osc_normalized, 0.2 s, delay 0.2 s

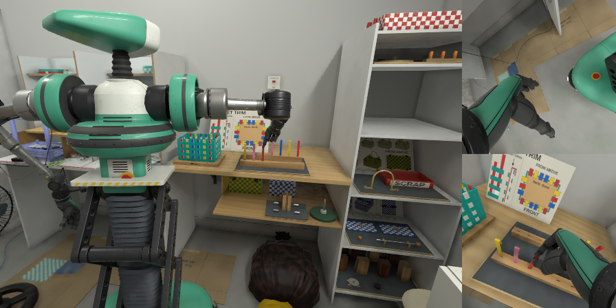R 466 -548 933, 7 34 -94, 98 -20 0, 0, tips 15 38 124, 16 55 126, 6 44 69, -10 40 61, -21 40 56. L 146 365 639, -50 2 -87, -87 0 50, 96, tips 15 12 123, 21 -106 124, 4 -106 125, -13 -107 122, -28 -104 102. Base. Camera -808 -331 1281, 95 -3 -30, -3 -100 0

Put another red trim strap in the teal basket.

[0.001, 0.000, 0.126, 0.000, 0.000, 0.000, 1.00, 0.000, 0.000, 0.000, 0.000, 0.000, 0.000, 0.000, 0.000, -0.009, 0.000, 0.003, -0.009, -0.002, 0.000, -0.008, 0.000, 0.000, 0.000, 0.000, 0.000, 0.000, -1.00, 0.000, 0.000, 0.000, 0.000, 0.000, 0.000, 0.000, 0.000, 0.000, 0.000, 0.000, 0.000, 0.000, 0.000, 0.000, 0.000, 0.000, 0.000]
